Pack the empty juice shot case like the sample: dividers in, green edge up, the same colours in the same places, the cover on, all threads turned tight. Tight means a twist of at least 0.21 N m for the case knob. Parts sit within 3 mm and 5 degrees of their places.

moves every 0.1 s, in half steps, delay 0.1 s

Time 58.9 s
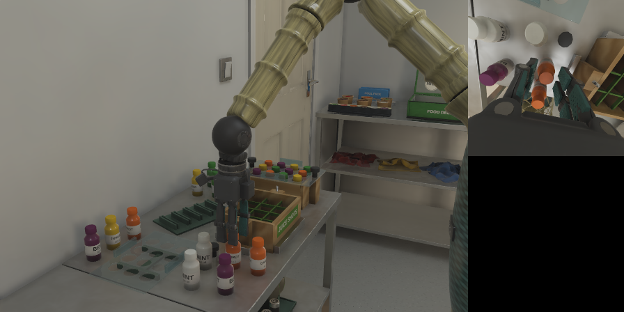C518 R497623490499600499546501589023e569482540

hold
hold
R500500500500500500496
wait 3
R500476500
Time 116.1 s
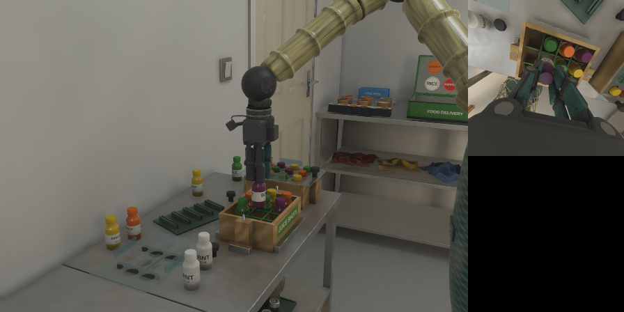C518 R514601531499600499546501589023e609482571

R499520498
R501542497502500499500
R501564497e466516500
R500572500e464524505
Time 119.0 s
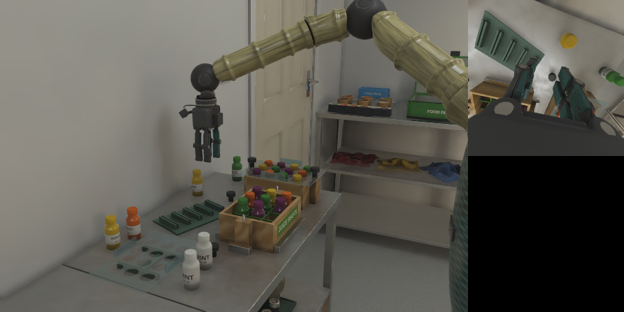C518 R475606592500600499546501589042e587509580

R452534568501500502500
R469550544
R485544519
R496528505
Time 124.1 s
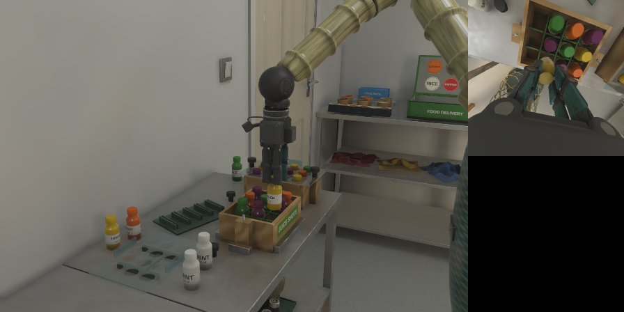C518 R524601525499600499546501589023e616480571

R499520498502500499500
R498544496e469508496
R498566496e460516501
R499572498e457520500
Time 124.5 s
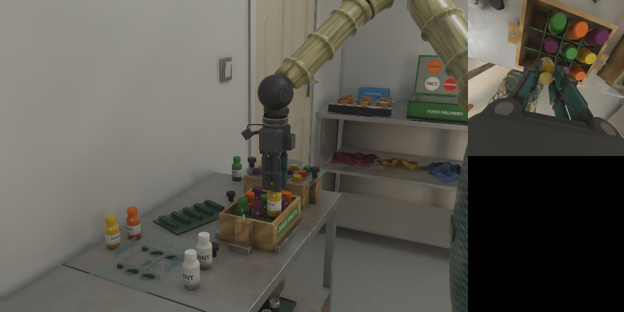C518 R524610525500600500546500589023e610481571

R502560499e463518499
R502544499e473514501
R500524500e484506499
R500512500501498502510e493504499
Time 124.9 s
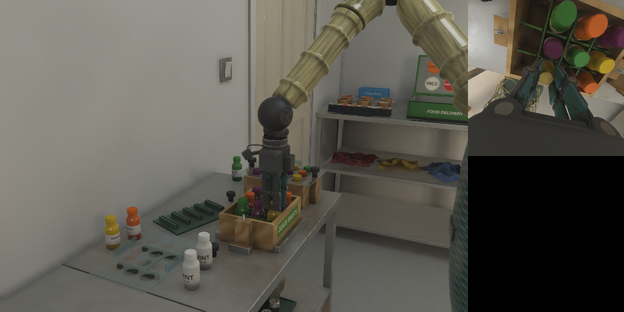C518 R524620525500600500546501589023e603484571

hold
R501500497500500500500
hold
hold
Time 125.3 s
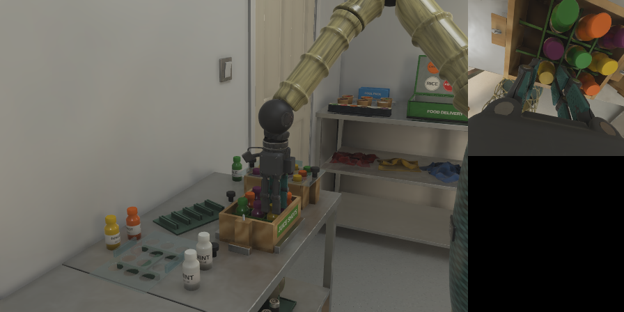C518 R524621525499600500546500589033e603485571

hold
R500476500
R495450498
R473432496e518486495
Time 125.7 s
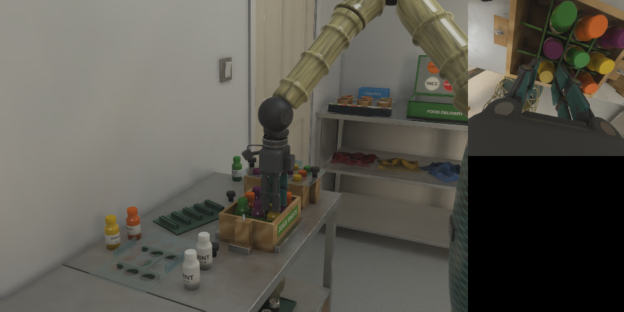C518 R524615525499600500546501589033e606483570

R444434493500500500503e494492489
R417456492e458502481
R400482489e431512475
R392496489e418520473
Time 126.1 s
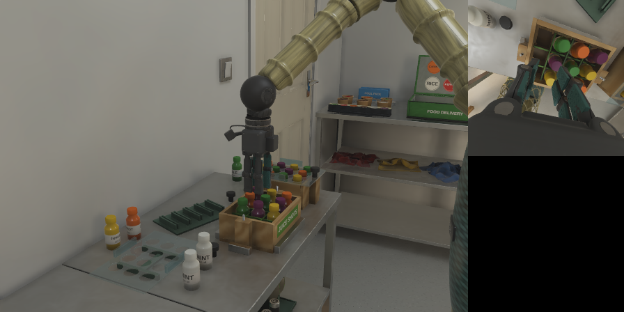C518 R510605524500600500546500589036e603482568

R392500487e417524471
R391500487e418528468
R392502489501500502503e422530468
R391502490e422532467
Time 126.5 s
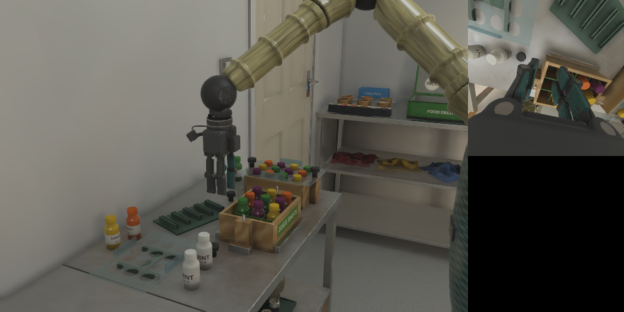C518 R487605521500600500546500589036e585487562

R391502490499500503505e422536464
R392502489e426538462
R392500489e425542460
R392500489e426544458
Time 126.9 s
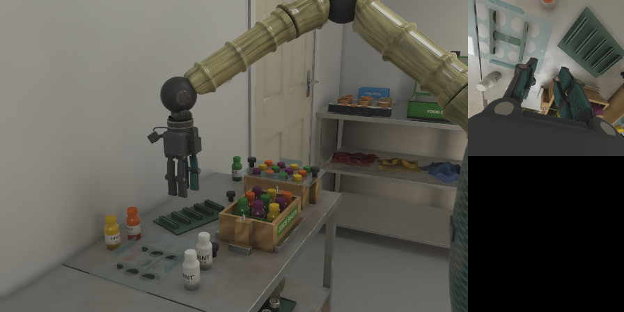C518 R464605519500600499546501589041e568495554

R391502490e426548453
R391504490e427554450
R390502488e425562447
R392510489
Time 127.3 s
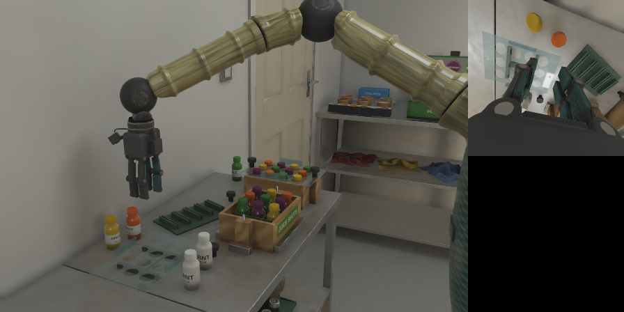C518 R437605517500600499546501589041e548509541

R400520489
R424536493501500502500
R451548496
R478542500
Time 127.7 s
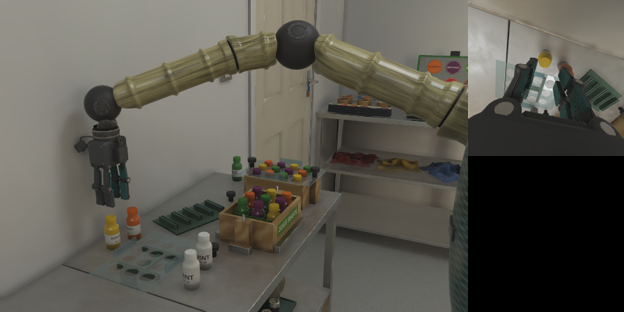C518 R420612515500600499546501589041e535524530

R493526499
R500510500
hold
hold
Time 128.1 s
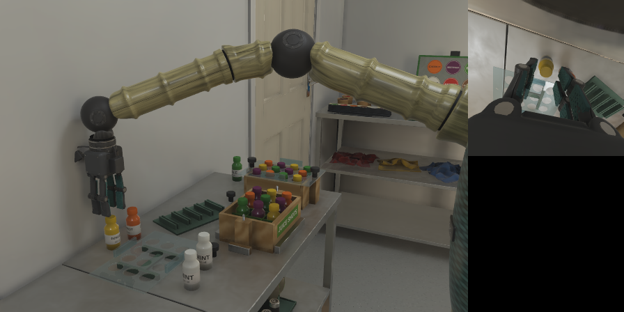C518 R419615515500600500546501589041e534526529

hold
R500500500
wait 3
R502516499
R502532499e495520507
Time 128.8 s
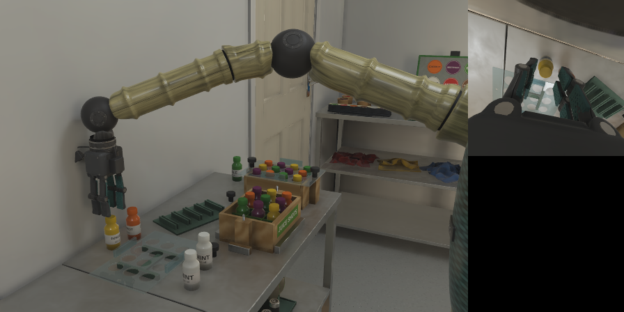C518 R419616515499600500546501589041e534526529

R502536499
R500526500
R499512498
R501504497
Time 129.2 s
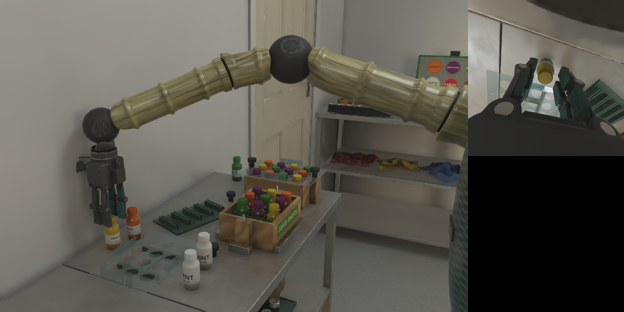C518 R420623515499600500546501589041e533529530

hold
R501500502500500500478
hold
hold
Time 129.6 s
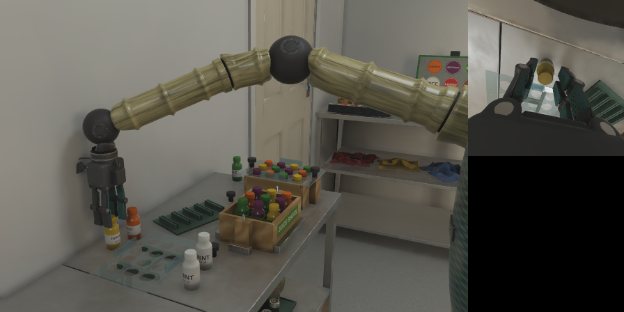C518 R420623515499600500546501589035e533529530

hold
hold
hold
R500478500500500500496
R504452500
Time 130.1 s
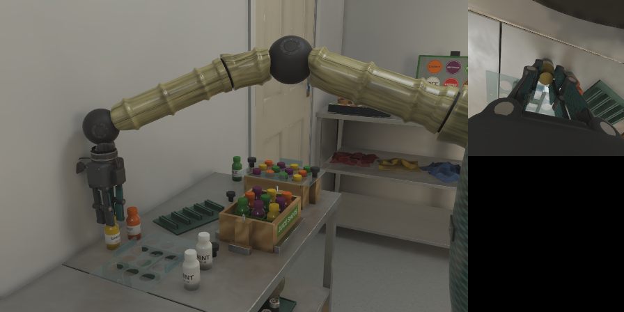C518 R420622515499600500546501589023e534529530

R522428502
R543420505e540434529
R567428508e555426545
R585446512
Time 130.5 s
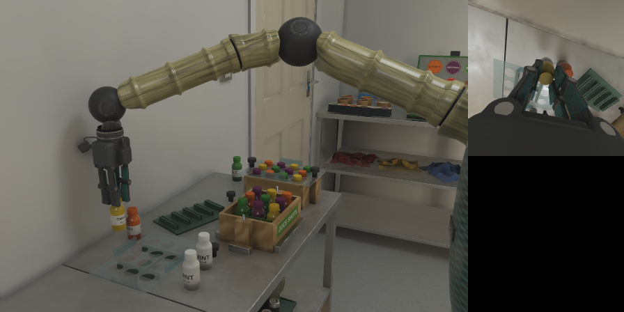C518 R428606516499600500546501589023e542515536

R598462514
R601472512
R602480514e574446551
R605484515e577452552
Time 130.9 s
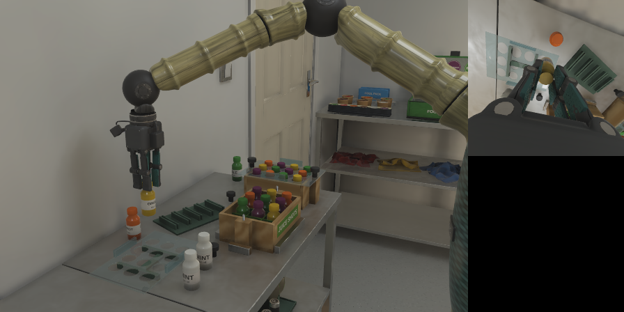C518 R449600519498600500546501589023e559499547

R605490515e575456549
R604492513e575460544
R604496513e576464541
R607498514e577468539
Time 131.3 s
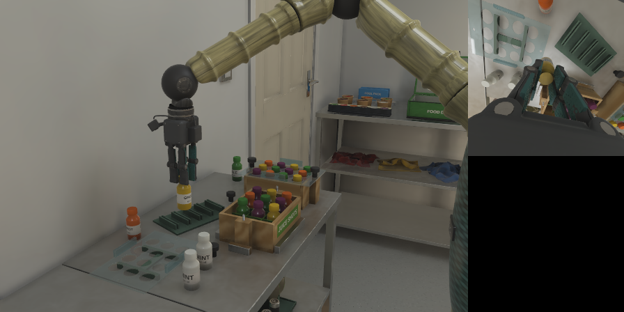C518 R472598522498600499546501589023e576490557

R605500515499502498500e579472538
R602500514e577478534
R587502511e564482527
R570506508e550488521
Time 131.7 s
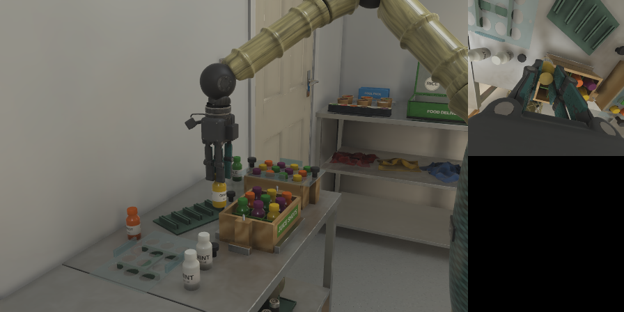C518 R493598524498600499546502589023e592485564

R541512505e523498513
R514514502
R500510500
hold
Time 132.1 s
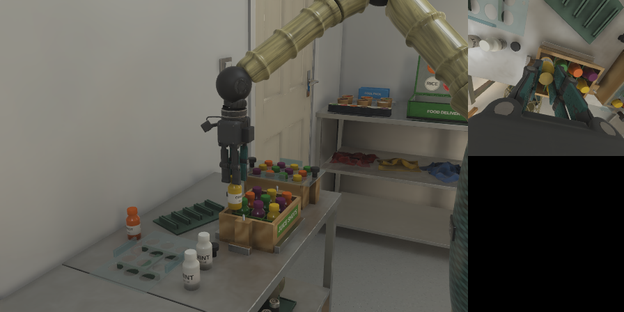C518 R498601525499600499547501589023e595484566

hold
hold
hold
R500520500502500499500
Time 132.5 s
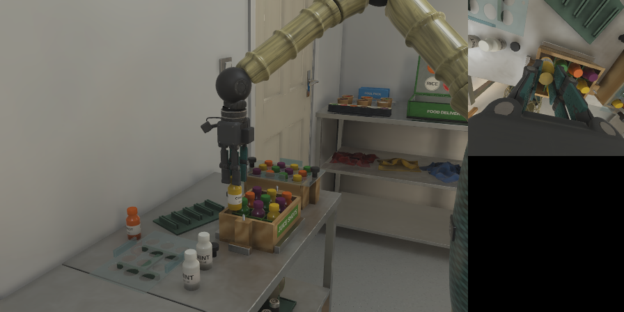C518 R498601525499600499547501588023e595485566

R503544501
R503566501e470520500
R500572500e467526502
R500560500e471522501
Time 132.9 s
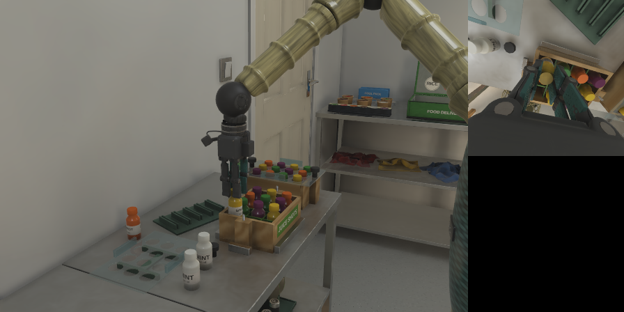C518 R499614526500600500547500588023e589488566

R502542499e479516500
R502524499e488510499
R502512499503500501510e493506499
Re497502499
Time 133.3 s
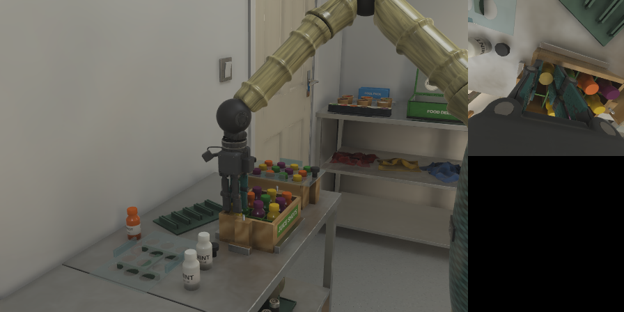C518 R499620526500600501547500588023e586491566

R499500498
hold
hold
hold
R502478499
